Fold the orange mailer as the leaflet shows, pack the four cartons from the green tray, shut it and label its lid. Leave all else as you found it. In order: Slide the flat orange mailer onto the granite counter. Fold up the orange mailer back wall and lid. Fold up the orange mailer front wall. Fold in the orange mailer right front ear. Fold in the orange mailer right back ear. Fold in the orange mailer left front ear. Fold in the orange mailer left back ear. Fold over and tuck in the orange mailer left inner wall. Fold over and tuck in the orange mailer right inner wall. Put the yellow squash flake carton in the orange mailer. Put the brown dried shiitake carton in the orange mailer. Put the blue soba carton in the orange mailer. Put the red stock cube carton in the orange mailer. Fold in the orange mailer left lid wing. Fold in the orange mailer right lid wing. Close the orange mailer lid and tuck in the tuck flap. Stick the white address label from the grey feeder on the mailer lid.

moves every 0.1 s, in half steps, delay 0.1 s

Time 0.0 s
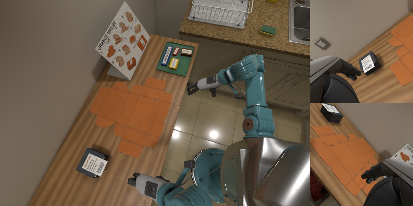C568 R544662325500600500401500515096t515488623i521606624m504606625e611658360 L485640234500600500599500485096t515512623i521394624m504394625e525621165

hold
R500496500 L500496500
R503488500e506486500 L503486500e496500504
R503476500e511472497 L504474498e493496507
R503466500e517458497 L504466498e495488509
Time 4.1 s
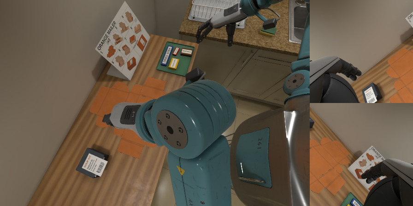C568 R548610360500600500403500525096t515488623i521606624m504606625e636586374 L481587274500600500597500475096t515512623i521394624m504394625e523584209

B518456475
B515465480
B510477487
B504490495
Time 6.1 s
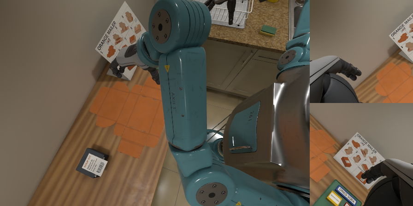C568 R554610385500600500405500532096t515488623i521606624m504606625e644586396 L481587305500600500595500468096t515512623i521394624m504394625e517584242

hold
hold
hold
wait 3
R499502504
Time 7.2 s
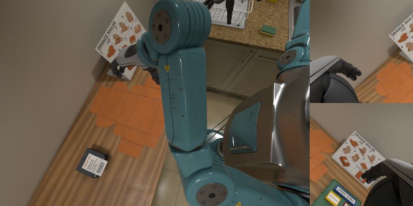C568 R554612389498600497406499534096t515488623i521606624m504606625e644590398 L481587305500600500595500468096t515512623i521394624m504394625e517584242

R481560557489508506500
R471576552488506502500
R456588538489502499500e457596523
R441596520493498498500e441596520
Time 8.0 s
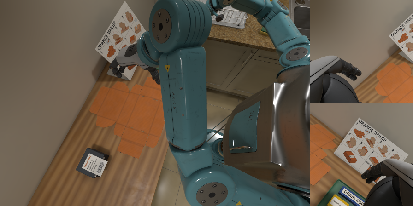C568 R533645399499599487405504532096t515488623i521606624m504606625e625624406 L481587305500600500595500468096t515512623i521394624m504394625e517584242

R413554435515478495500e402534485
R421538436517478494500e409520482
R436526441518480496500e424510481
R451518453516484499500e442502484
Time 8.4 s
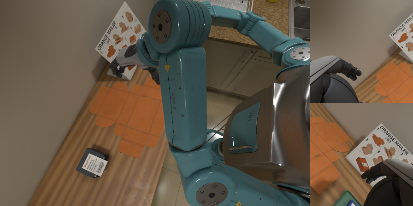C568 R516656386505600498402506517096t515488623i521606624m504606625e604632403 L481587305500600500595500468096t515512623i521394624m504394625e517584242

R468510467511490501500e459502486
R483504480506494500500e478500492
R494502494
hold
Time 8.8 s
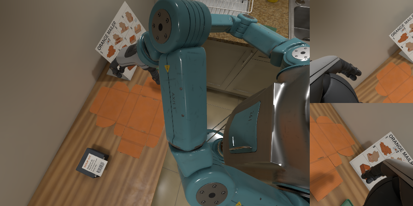C568 R509657380506600506401505511096t515488623i521606624m504606625e595633400 L481587305500600500595500468096t515512623i521394624m504394625e517584242

hold
hold
R487514498t500501500i500499500 L483540487498504501500t500499500i500501500e481520468
R473530496500496500500t500507502i500496501m500498500 L466582474497508499500t500493502i500504501m500502500e466534436
R465538495501494497500t500501501i500499501 L456606464497510497500t500499500i500501500e462542426
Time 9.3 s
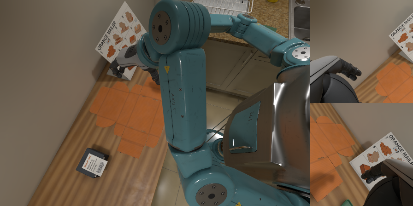C568 R509658380506600506401505511096t515488623i521605624m504606625e594633399 L480590304500600499594500467096t515512623i521395624m504394625e515585239

R463536496t500508502i500494502 L457604466497510497500t500492502i500506502e471546432
R467534496502496499500t500501500i500498500m500496500 L460602469496512499500t500499500i500502501m500503500
R467536496502496499500t500502500m500497500 L462600468496512499500t500498500i500503500
R465536497502496499500t500501500m500499500 L459600467497510499500t500499500i500501500m500501500
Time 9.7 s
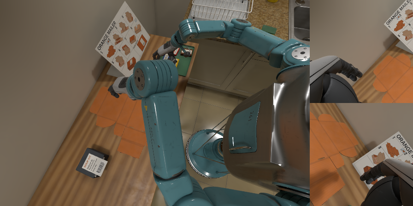C568 R501666379507600507400506508092t515494625i521599626m504604625e589636396 L471612297501600496592498460093t515505625i521400626m504396625e509596225

R465536495502496499500t500513503i500496501m500497501 L457602466497510499500t500490502i500505501m500503501
R467536496502494499500t500502500i500502499m500496500 L458602468496510499500t500499500i500501500m500504500
R467536496t500499499i500503498m500496500 L460602469496510499500t500493501i500504501m500503500
R467536496500496500500i500505498m500497500 L459600467497510499500t500503499i500498499e498548469
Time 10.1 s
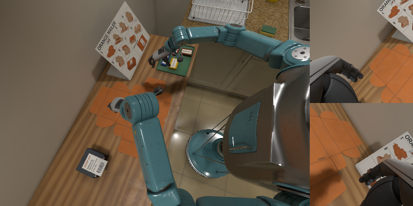C568 R494674379508599508400507504081t515501627i521595627m504600626e583639392 L462633290501600494588496453084t515500626i521403626m504400626e506609217

R466538494501496497500t500500499m500496500 L459602467497510499500t500500499i500501499m500504500e502546468
R466536494501494497500 L459602467496510499500
R465536497t500503500i500501498m500497500 L459602467496510499500t500498500i500503500m500505500
R465534497500496500500t500509501i500502500m500497500 L459600467497510499500t500493501i500504501
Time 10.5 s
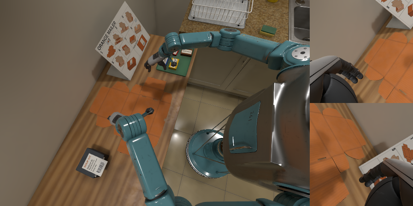C568 R487682378509599509400509501082t515498625i521595627m504595625e577641387 L454654283502600491585494447082t516501625i521404626m504404625e506619211

R466536494502496499500t500501500i500506498m500498500 L459602467497512499500t500483501i500511501m500505500
R466536494502494499500t500501500i500500499m500498500 L459602467496512499500t500499500i500502500m500502500
R467536496t500501499i500494499m500497500 L459600467496510499500t500494500i500503500m500504500
R467536496502496499500 L461600471496510501500t499506499i500496499m500502500
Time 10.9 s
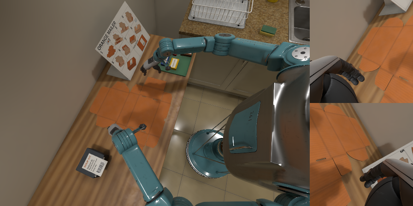C568 R480689377510599510401510498077t515502625i521597627m504593626e571642381 L445676276502599488580491440065t516490626i521412626m504409625e507629210

R469540496502496499500i501497498m500498500 L463598472498508501500t500501500i500499500
R474548498t500504500i500504499m500498499 L471594478498506501500t500490499i500507500m500505500
R481556500500498500500t500513500i500497501m500495499 L478586486498504501500t500503500i500498500m500501500
R490560501t500499500i500497500m499500500 L488572496t500495500i500504500m500503500
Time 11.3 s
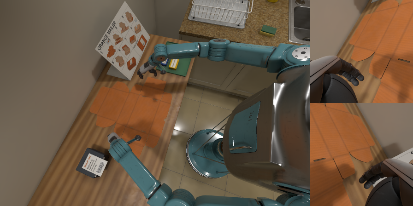C568 R474698376510599510401511495071t515505624i521592626m504589625e564643374 L438696270502599486576490436064t515491625i521412626m504412625e509637215

R494554502m500501501 L494556500t500508499i500497499m500498500
R498542501 L498540501t500505499i500499499m500498500
R497528499501500502500 L500528500
R500516500 L500518500
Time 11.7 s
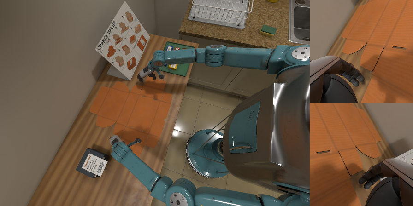C568 R472709376510599510401511495069t515505624i521589626m504589626e561645368 L436709270501599485575489435067t515494625i521412626m504412625e511642222

R500508500 L499510503
R500504500
hold
hold
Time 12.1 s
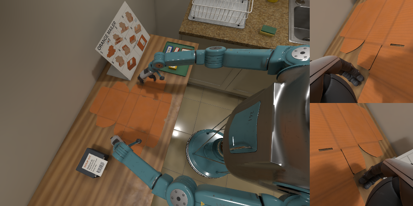C568 R472711376510599510401510495070t515504624i521589626m504589626e561646366 L436711270501599485576490435069t515495624i521411625m504411625e511643224

R500506500 L501506497
R500510500 L501510497
hold
L500510500i501499500
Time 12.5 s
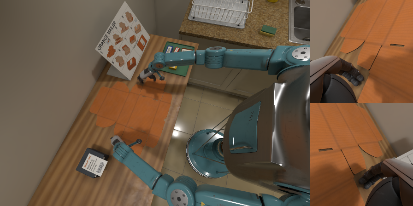C568 R472711376509599510401509495069t515504624i521589626m504589626e561646366 L436711270500599486576491435069t515495624i521411625m504411625e512643223

hold
Li501498501
hold
R503506501 L501508497i501497500
R503502501 L503504497
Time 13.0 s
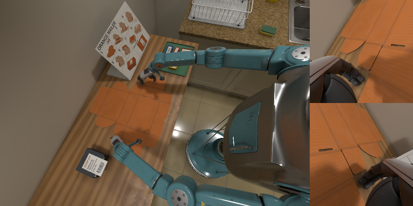C568 R472711376508599510401509495069t515504624i521589626m504589626e561646366 L436711270500599486576491435069t515496624i521412626m504411625e512643224

R512500498i501501499 L511502496i500496500e497496478
R527500493 L527502491
R546500487 L546502487
R566500478e567522562 L566502478
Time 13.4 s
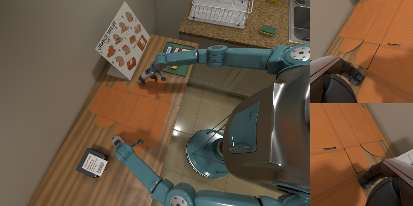C568 R476711375509599511401510495070t515504624i522590625m504589626e565648370 L439711269500599486576490435071t515496624i521407626m504411625e511643218

R580500473i500500501 L578502474499502498500i501502500
R585502471 L581502473i501503500
R583500472i500499501 L581502473i500503500
R583502472 L580502473i500503500
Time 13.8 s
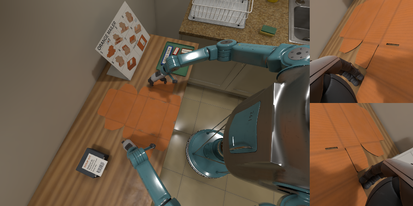C568 R492711370509599511401510495071t515504624i521591625m504589626e580653382 L455711264500599486575490435071t515496624i522409626m504411625e514645200

R581502473i500498500 L578502474
R581502473i500497500 L578502476i500503500e522496446
R580502473 L576502474e521494451
R576502474 L572502476e523496454
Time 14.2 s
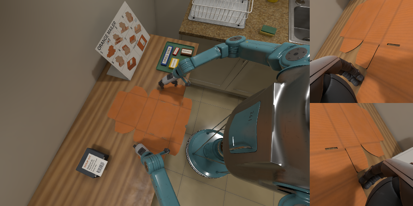C568 R509711364509599511401509495070t515504624i521590625m504589626e594655389 L471711258500599486575490435070t515496624i521411625m504411625e519645186

R561500480 L559502480
R540500487i499498500 L538502487
R522502490 L523502492
R515502495 L515502495
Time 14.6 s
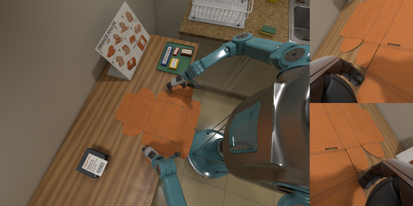C568 R520711360509599511401510495070t515504624i521589625m504589626e603655393 L481711255500599486575490435070t515496624i521411625m504411625e523645179

R511500496i500499500 L511502496
L504500499i500501500
R494490502 L496492501
R485474505i501500500 L487476506
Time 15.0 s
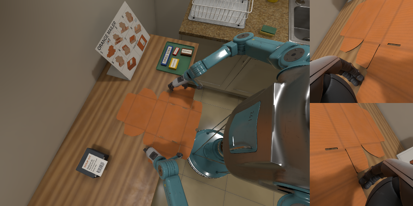C568 R522711360509599511401510495069t515504624i520588625m504589626e605655393 L483711254501599486575490435070t515496624i521411625m504411625e524645177

R485452505 L485452507i500499500
R496434501i500501500 L492432503i500499500
R502428499i500501500 L501428497
R504440499 L506440498
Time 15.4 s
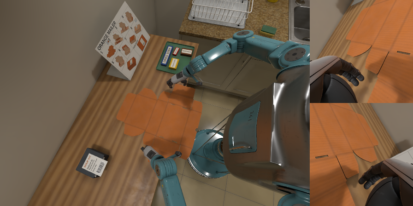C568 R520700360509599511401510495070t515504624i521589625m504589626e603652394 L481700255501599486575490435070t515496624i521411625m504411625e522641177

R504462499e495480510 L504462499
R502484499 L500482500
hold
R500500500
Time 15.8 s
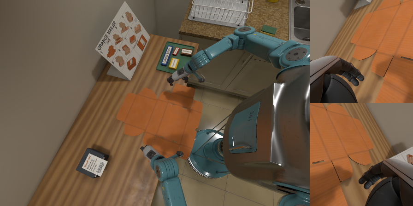C568 R521694360510599511401510495070t515504624i521589625m504589626e602648396 L482693255501599485575490435070t515496624i521411625m504411625e522638176

hold
Ri500501500
Rt516509501i501510499m500504500
Rt543531495i502526493m500516500
Rt554556479i504537485m500544492
Rt537572461i504538478m500552483
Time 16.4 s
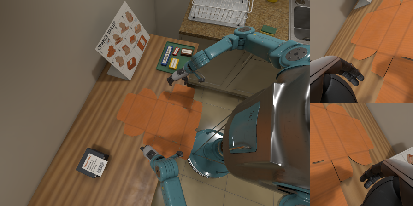C568 R521693360510599511401510495069t535514625i522601624m504595626e602648396 L482693255501599485575490435070t515496624i521411625m504411625e522638176

Rt496572454i503523484m500539481
Rt482547469i501512490m500516488
Rt484521486i501508492m500508492
Rt493506496m500506494
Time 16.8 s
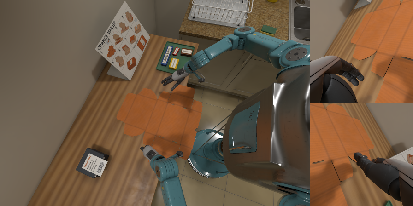C568 R521693360510599511401510495030t563598578i526638603m504647608e602648396 L482693255501599485575490435070t515496624i521411625m504411625e522638176

R496504506498496501500t496502499 L507502502500502500500t500498500i500501500
R475528525492478509500t498501499 L542510513504516499500t500499500m500501500e506498492
R453552549486462515500 L582518525508530497500m499500500
R445560561484456520500 L597520531508536497500t500495500i500503500m500502500
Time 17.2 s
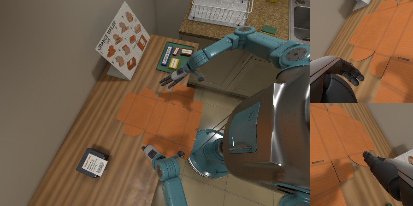C568 R519696362507599509401508488029t555604574i527643597m504653602e603648397 L485694256501599486572490431068t515495624i521411625m504411625e522638175

R446558560484456520500 L592518528508534497500t500499500i500501500
R448554558486460520500 L584518524508532497500t500494500i500504500m500502500
R449550555487462519500 L580516524506530498500t500501500i500501500
R452548552489464518500 L578516524506530498500t500499500i500501500m500501500
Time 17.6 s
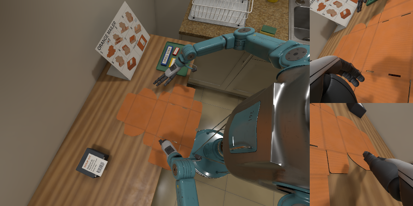C568 R507708374493600497409493458030t556604574i527643597m504653602e601649395 L505698262499600492553494415064t515492624i521414625m504413625e525640173

R463540540491470516500 L585518526508532497500t500501500m500502500
R475526525493480511500 L594522529508536497500t500499500i500501500m500501500
R487512513498490507500 L593528526508534497500m500501500
L582532519506528498500m500501500e506524511
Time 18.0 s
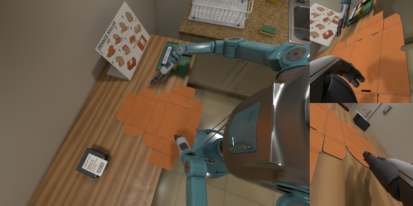C568 R499716382484598487422480441030t556604574i527643597m504653602e589655387 L522702268499600497531497405062t515491624i521415625m504415626e527645174

L565536510503518497500
L547536503
L527526499502504499500
hold
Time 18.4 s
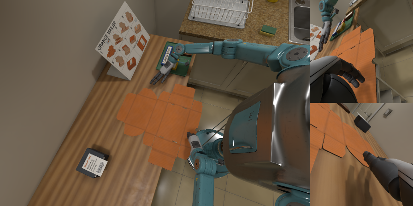C568 R498716382483598487423478440030t556604574i527643597m504653602e588655386 L537709270500600499518499402060t515491624i521416625m504415626e529650175

L499502498500500500500
hold
hold
hold
L498518501
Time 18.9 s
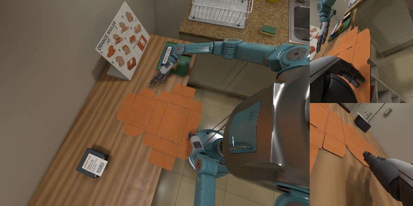C568 R498716382483598487423479440030t556604574i527643597m504653602e588655386 L538711270500600500517500401060t515491624i521416625m504415626e530651175

R499502498 L498534501
R494510489 L498540501
R490518476 L498540501
R482526460 L498532501
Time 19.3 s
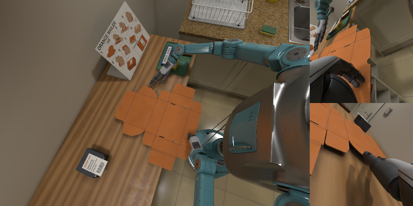C568 R498717381483598487423479440030t556604574i527643597m504653602e588656386 L537716270500600500517500401060t515491624i521416625m504415625e531653176

R476530447497500503500e479512475 L500522500
R471526438496500506500e478516472 L500512500
R468520435494500508500e481520468
R469514432494500508500e481520468
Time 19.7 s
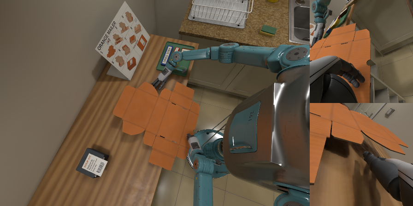C568 R493722371482597485423476441030t556604574i527643597m504653602e584658381 L537721270500600500517500401060t515491624i521416625m504416625e532655176

R469508434494500508500e482516470
R469506434496500506500e482512472
R473506437497500503500 L498496501t500502500i500498500m500498500
R480502460499500503500 L492478501500504500500
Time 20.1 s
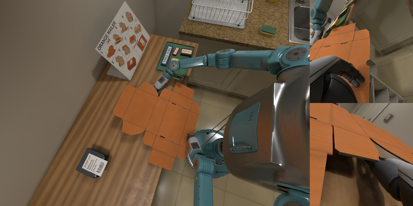C568 R487725357477595481424470442030t556604574i527643597m504653602e580662374 L537721270500600500517500401060t515491624i521416625m504416625e532655176

R492500484 L486458503500510500500t500503500i500498500m500497499
L482446508501514502500t500503500i500497500m500497500
R500500500 L478448516501516508500
R500500500 L465462539503520520500t500505500i500495500m500496500
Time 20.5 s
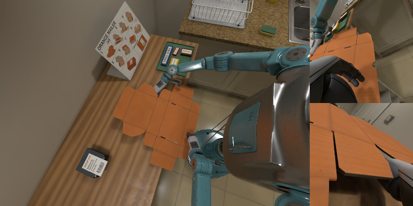C568 R484725352476595481425469442030t556604574i527643597m504653602e578663372 L535714271499600500511500401066t515493624i521413625m504413625e528651176

L452476565507526533500t500503500i500498500m500498500e465498552
L443486581508530544500t500506500i500494500m500494500e465504565
L439490588510532547500t500502500i500498500m500497500e471508569
L439492588510532549500t500507500i500493500m500493500e476508567
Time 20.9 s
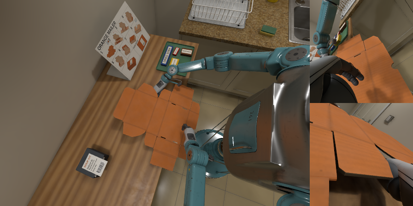C568 R484725352476595481425469442030t556604574i527643597m504653602e579663372 L525708283478597506493504400074t515498624i521408625m504409625e522649186

L440496586510530547500t500503500i500498500m500497500e479506564
L450504572510526541500t500506500i500494500m500494500
L462514555508520531500
L479530530504510520500
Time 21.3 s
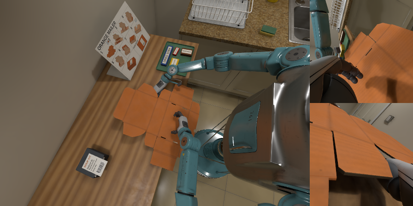C568 R484725352476595481425469442030t556604574i527643597m504653602e578663372 L512707301451585520470505405086t515504624i521402626m504403625e517651199

L491540511503502509500
L499536503
Rt501500500 L495532497501500502500t503497501
Lt505496501
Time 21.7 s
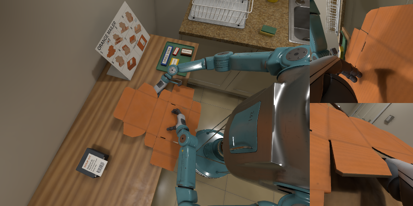C568 R484725352476595481425469442030t556604574i527643597m504653602e578663372 L509711306444579525465504406095t511510623i520399625m504400625e519655202

Rt499500500 Lt506495502i503500500
L492524496t507494502
Lt508493502
Rt499501501 Lt509493502i504500500
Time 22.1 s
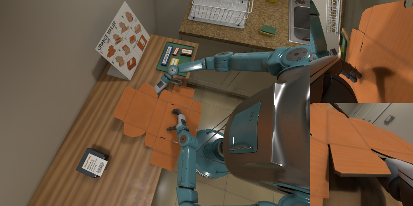C568 R484725351475595481425469442029t555604574i527643597m504653602e578663372 L509712306443578526464505407096t511510623i518400625m504400625e520656202

Rt500500501 Lt510492502
Rt499500501 Li505501500
Rt501500500 Lt511491502i505501500
L495522497t511490503i505501501
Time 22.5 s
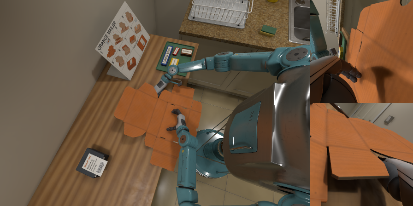C568 R484725351475595481425469442029t554604575i527643597m504653602e579663372 L509712306443578525464504407096t512510623i519399625m504400625e520656202

Li505502501
Rt501500500 L497522497499498496500t511489503i505502501
Rt501500500 Lt511489503
Rt502499499 Lt511488503i505502501
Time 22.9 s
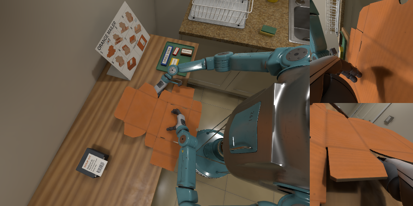C568 R484725352475595481425468442030t556604575i527643597m504653602e579663372 L508712306443578526464504407095t513510624i521399625m504400625e519656202

Rt499500500 Lt511487503
Rt500500499
Lt511487502i504503500
Rt500501500
